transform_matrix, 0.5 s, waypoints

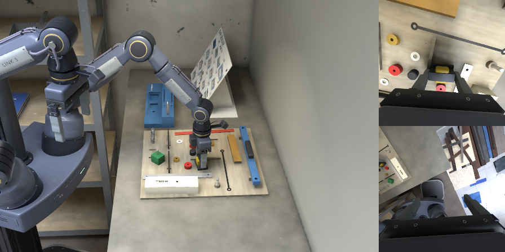R 380 -231 520, 0 0 -100, 0 -100 0, 110. L 543 314 40, 0 0 -100, 51 -86 0, 61. Base. Camera 934 -1013 1138, -26 78 -56, 95 32 0
right matrix: 1.000 0.000 -0.002 0.380 0.000 -1.000 0.000 -0.231 -0.002 0.000 -1.000 0.520; gripper: 0.110
left matrix: 0.859 0.512 -0.003 0.543 0.512 -0.859 0.001 0.314 -0.002 -0.002 -1.000 0.040; gripper: 0.061
base: 0.000 0.000 0.000

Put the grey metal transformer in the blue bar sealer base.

right matrix: 1.000 0.000 -0.001 0.381 0.000 -1.000 0.000 -0.231 -0.001 0.000 -1.000 0.520
left matrix: 0.859 0.511 -0.001 0.541 0.511 -0.859 0.001 0.318 -0.001 -0.001 -1.000 0.065; gripper: 0.051
base: 0.000 0.000 -0.001
